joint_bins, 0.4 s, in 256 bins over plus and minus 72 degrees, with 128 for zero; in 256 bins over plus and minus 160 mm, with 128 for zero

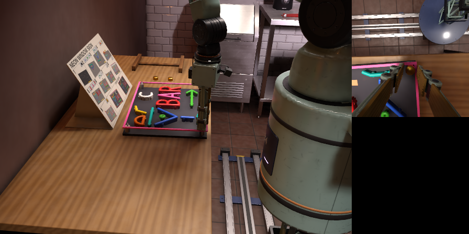R joints 50 57 145 0 -23 140, 309 -335 70, 0 0 -100, 17 98 0, 38. Torso joints 319. Base. Camera 330 779 694, 6 -87 -48, -100 -8 2

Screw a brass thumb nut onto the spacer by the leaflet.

128 126 129 128 129 128 54 128 128 128 128
